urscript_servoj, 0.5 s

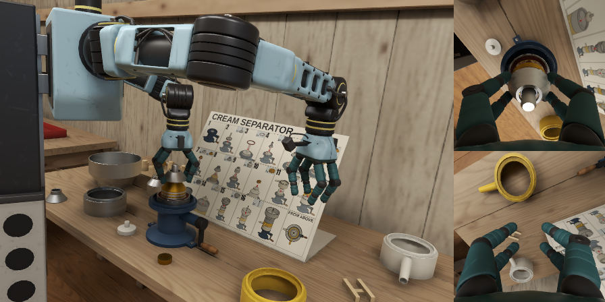R joints 97 77 -105 99 91 -81 -69, 451 -416 230, 0 1 -100, 0 100 1, 37, tips 19 -26 132, 19 27 131, -19 26 131, -19 -25 131. L joints 70 1 -94 108 -111 92 101, 265 -88 179, 0 0 -100, 99 -11 0, 53, tips 19 34 131, 19 -35 131, -19 -36 131, -19 35 131. Torso joints 745. Base. Camera -76 -939 473, 49 84 -22, 87 -49 9
servoj([1.6964, 1.3463, -1.8375, 1.7208, 1.5797, -1.4203, -1.2040]) # right
rq_move(171) # right
set_thumb([0.019, -0.026, 0.132]) # right
set_index([0.019, 0.027, 0.131]) # right
set_middle([-0.019, 0.026, 0.131]) # right
set_ring([-0.019, -0.025, 0.131]) # right
servoj([1.2200, 0.0202, -1.6366, 1.8891, -1.9298, 1.6091, 1.7585]) # left
rq_move(134) # left
set_thumb([0.019, 0.034, 0.131]) # left
set_index([0.019, -0.035, 0.131]) # left
set_middle([-0.019, -0.036, 0.131]) # left
set_ring([-0.019, 0.035, 0.131]) # left
set_torso([0.745])
set_base([0.000, 0.000, 0.0000])

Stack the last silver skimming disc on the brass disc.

set_index([0.019, 0.026, 0.131]) # right
set_ring([-0.019, -0.026, 0.131]) # right
servoj([1.2119, 0.0227, -1.6498, 1.8860, -1.9419, 1.5981, 1.7576]) # left
rq_move(168) # left
set_thumb([0.018, 0.024, 0.129]) # left
set_index([0.019, -0.018, 0.128]) # left
set_middle([-0.019, -0.019, 0.128]) # left
set_ring([-0.019, 0.018, 0.128]) # left
set_base([0.000, 0.000, -0.0004])
